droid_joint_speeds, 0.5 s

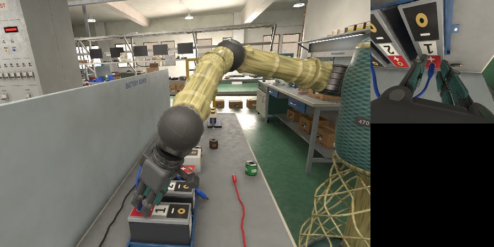R joints 106 9 61 69 -93 -82 109, 952 -11 137, 29 -38 -88, 77 64 -2, 32. Torso joints 621. Base. Camera 993 426 460, -31 -90 -29, -94 33 -4

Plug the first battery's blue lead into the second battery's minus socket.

[0.21, 0.15, 0.01, 0.54, 0.06, -0.15, -0.14, 0.72, -0.003, 0.000, 0.000, 0.000]
